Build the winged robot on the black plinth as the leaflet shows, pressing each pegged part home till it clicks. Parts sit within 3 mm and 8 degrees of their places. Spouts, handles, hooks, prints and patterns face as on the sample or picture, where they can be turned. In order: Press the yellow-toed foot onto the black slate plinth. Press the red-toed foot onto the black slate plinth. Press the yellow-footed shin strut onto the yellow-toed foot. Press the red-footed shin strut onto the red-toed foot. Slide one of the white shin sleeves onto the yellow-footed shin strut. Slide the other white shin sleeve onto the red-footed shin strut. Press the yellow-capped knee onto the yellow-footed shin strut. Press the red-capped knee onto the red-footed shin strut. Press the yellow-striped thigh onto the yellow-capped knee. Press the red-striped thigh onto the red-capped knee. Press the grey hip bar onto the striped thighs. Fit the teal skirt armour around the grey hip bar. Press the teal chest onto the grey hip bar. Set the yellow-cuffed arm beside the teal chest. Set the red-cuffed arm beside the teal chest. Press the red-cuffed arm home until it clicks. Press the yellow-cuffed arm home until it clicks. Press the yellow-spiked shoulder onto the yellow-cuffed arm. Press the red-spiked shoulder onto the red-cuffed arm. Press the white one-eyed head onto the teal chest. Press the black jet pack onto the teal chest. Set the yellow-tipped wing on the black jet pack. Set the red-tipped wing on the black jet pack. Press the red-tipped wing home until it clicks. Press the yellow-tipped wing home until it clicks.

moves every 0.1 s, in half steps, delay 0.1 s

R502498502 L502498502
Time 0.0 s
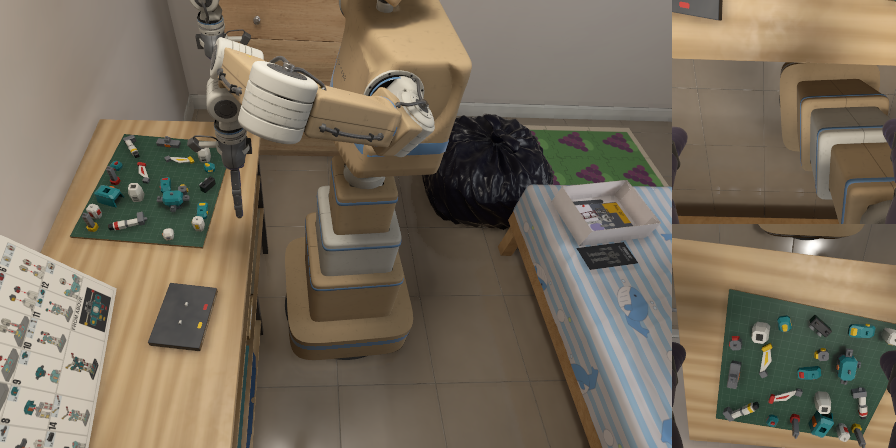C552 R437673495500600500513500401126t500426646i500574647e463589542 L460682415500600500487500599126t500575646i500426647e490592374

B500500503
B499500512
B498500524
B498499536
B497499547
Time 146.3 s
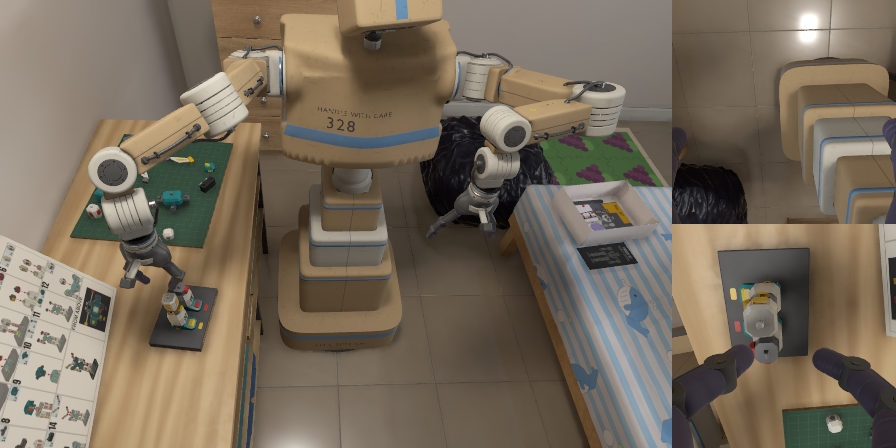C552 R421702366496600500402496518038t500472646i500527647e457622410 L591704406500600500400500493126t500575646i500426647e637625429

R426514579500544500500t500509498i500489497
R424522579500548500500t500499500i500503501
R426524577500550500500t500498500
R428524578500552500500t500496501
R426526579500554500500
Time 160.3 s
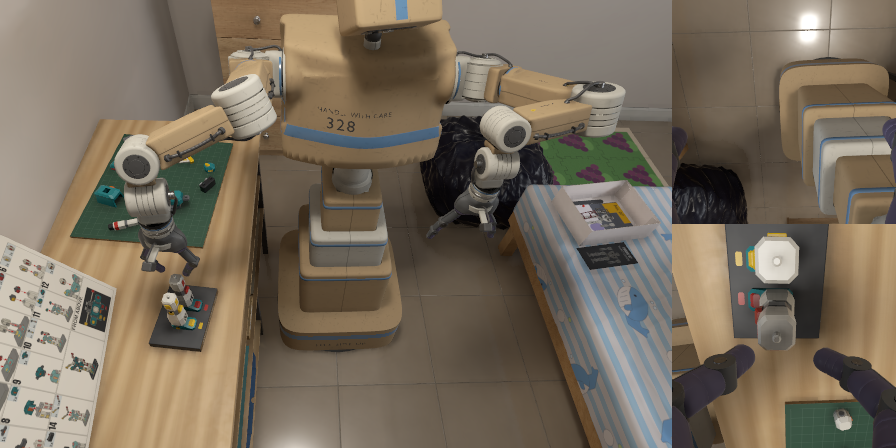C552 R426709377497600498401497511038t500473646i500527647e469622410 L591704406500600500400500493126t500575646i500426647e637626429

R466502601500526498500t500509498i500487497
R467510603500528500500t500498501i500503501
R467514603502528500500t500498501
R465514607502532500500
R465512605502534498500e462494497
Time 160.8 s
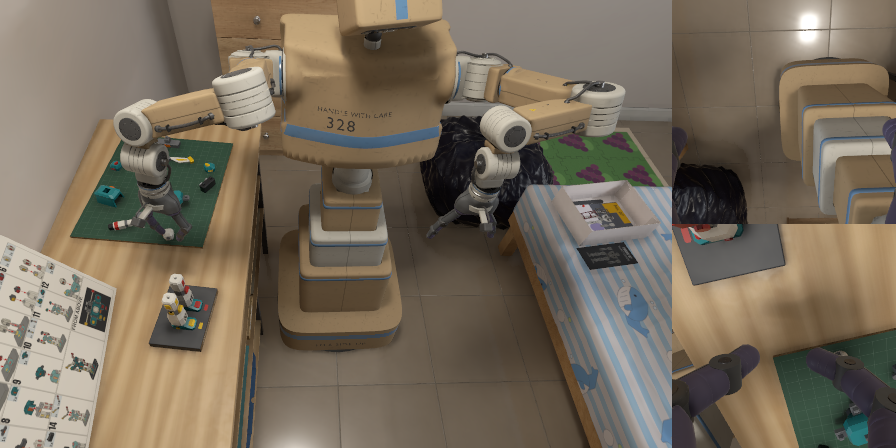C552 R418710404497600498406498534032t500475646i500524646e469619412 L591704406500600500400500493126t500575646i500426647e637626429

R467512603502534498500
R467514603502534498500
R467514603502536500500
R467512603500536500500
R467512605500538500500
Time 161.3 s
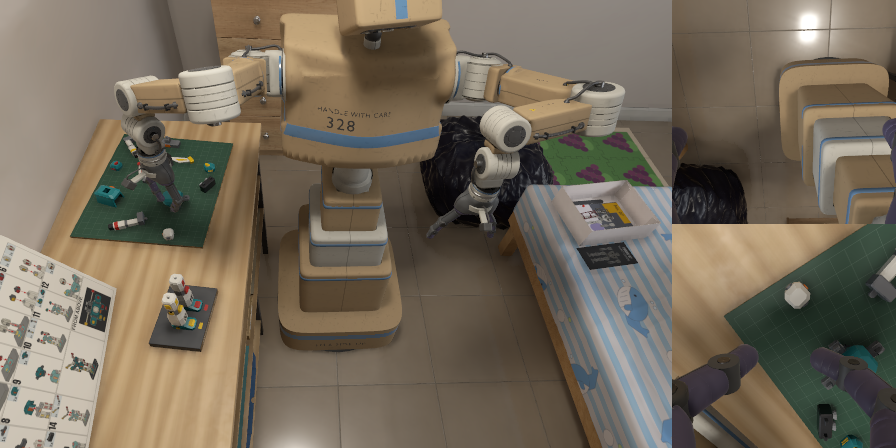C552 R409714430498600499422500562034t500474646i500525647e455618412 L591704406500600500400500493126t500575646i500426647e637626429

R467512603502538500500
R467512603502538500500e403502534
R466512601500536498500e399502541
R469512603500536498500e400510549
R467512603502536500500e406516556
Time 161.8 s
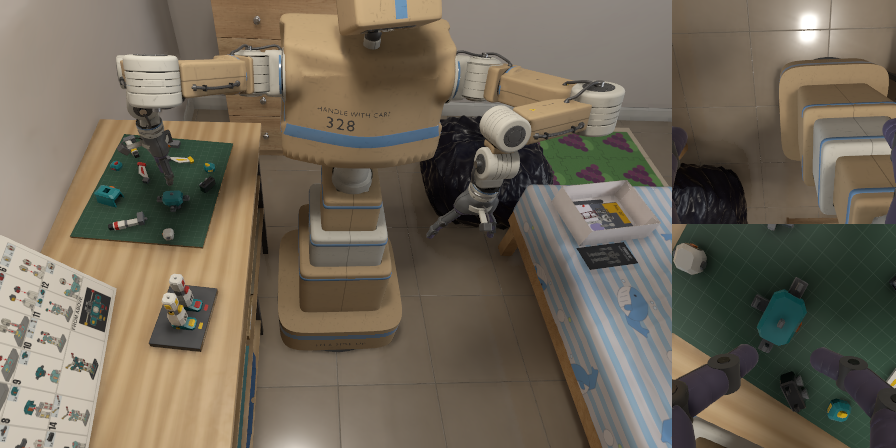C552 R400718457499600498447501585034t500474646i500525647e428619420 L591704406500600500400500493126t500575646i500426647e637626429

R467512605502536500500
R469510603502534500500
R468510601500534500500
R468512601500534500500
R469512603502532500500
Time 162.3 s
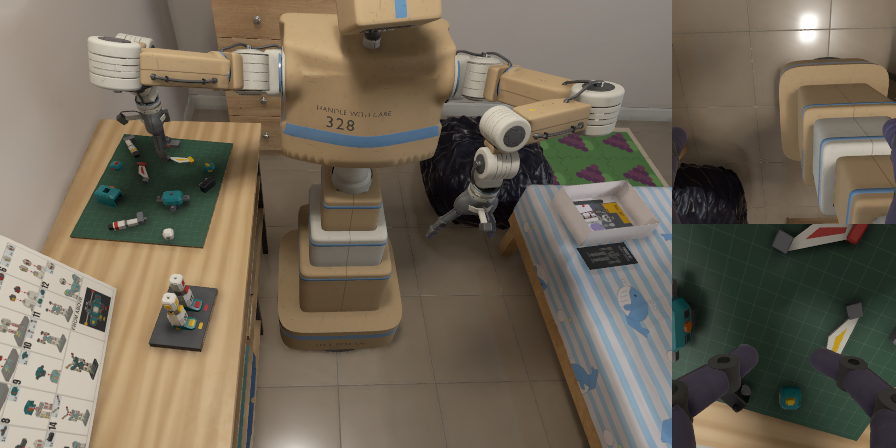C552 R391722484500600499476501597034t500474646i500525647e404624438 L591704406500600500400500493126t500575646i500426647e637626429

R469512605502530502500
R469514603500528502500e455538586
R470520595500526502500e465538585
R473528589500522500500e473540579
R483538560502514502500e484532554
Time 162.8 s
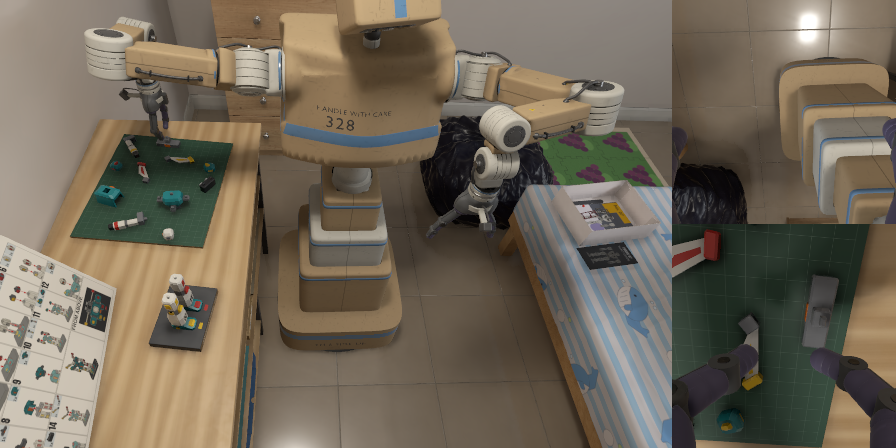C552 R383727510500600499502501600034t500474646i500525647e391634462 L591704406500600500400500493126t500575646i500426647e637626429

R491542531502508502500e493522531
R495526510e497512512
R500506504500502502500
hold
hold
